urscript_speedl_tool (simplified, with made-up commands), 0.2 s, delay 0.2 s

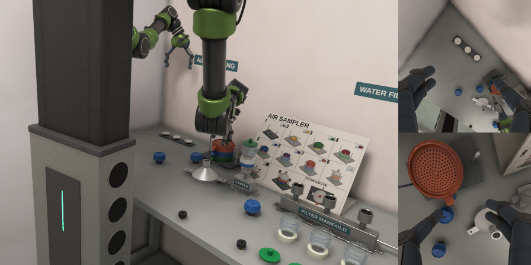R 130 446 1359, 0 100 2, 53 2 -85, 69, tips 0 -44 146, 12 42 147, -12 42 147. L -84 188 1672, 0 100 0, 100 0 -6, 96, tips 0 57 145, 12 -56 147, -12 -56 147. Base. Camera 582, 3 30 95, 100 -9 0

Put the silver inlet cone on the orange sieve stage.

right: speedl(in_tool([-0.139, 0.055, 0.018, -0.01, 0.01, -0.69]), a=5)
right: rq_move(159)
right: set_thumb([0.000, 0.021, -0.002])
right: set_index([0.000, -0.013, -0.002])
right: set_middle([0.000, -0.014, -0.002])
left: speedl(in_tool([0.000, 0.000, 0.000, 0.00, 0.00, 0.00]), a=5)
left: rq_move(59)
left: set_thumb([0.000, 0.000, 0.000])
left: set_index([0.000, 0.000, 0.000])
left: set_middle([0.000, 0.000, 0.000])
set_base([0.000, 0.000, 0.00])
